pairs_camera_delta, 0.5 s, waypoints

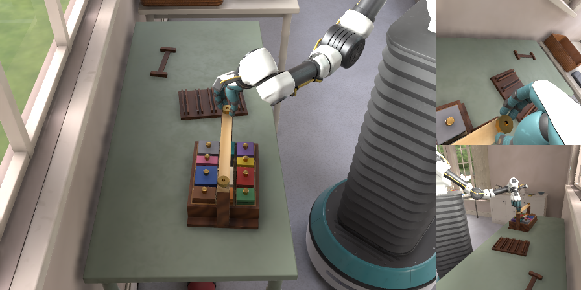R 26 -104 1320, 0 71 70, -55 -59 60, 26, tips 15 25 124, 24 65 126, 6 67 125, -10 41 57, -22 40 52. Base. Camera 1030, 0 -71 -70

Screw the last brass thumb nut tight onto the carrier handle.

position x=+0 y=+0 z=+1 rotation rx=+0.0 ry=-18.1 rz=-18.2 grip=-3 thumb thumb_x=+0 thumb_y=+3 thumb_z=+0 index index_x=-1 index_y=+1 index_z=-1 middle middle_x=+0 middle_y=-1 middle_z=+0 ring ring_x=+0 ring_y=-1 ring_z=+9 little little_x=+1 little_y=-1 little_z=+8 | base forward=+0 left=+0 turn_left=+0.0
